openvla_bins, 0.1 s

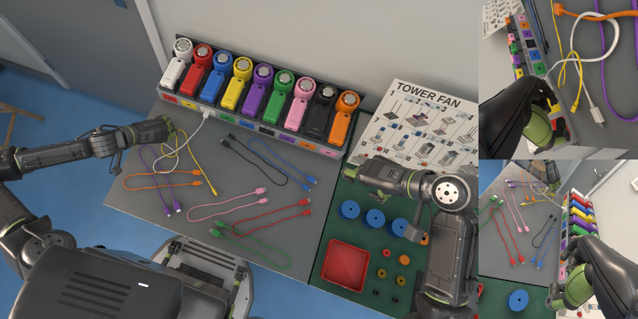R 290 69 748, -1 31 95, -80 -57 18, 26, tips 16 19 106, 16 75 108, 6 44 74, -10 40 66, -21 39 60. L -246 -114 990, 4 -53 85, -99 -15 -5, 14, tips 18 -26 106, 17 -68 108, 6 -43 74, -10 -40 66, -21 -39 60. Base. Camera 951, 1 -32 -95

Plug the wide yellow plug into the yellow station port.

128 128 128 128 128 128 69 128 128 128 128 128 128 128 128 128 128 128 128 128 128 128 128 127 128 128 128 128 38 128 128 128 128 128 128 128 128 128 128 128 128 128 128 128 128 128 128
